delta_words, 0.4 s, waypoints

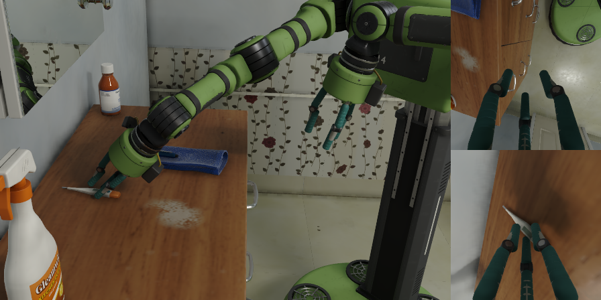R -240 569 907, -65 75 14, 55 33 77, 21. L 200 431 892, -25 96 10, 82 16 54, 49. Camera 1429, 1 47 88, 100 -3 0

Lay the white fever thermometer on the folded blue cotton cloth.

R right 5 up 31 away 4 tipaway 0 close 3 L right 0
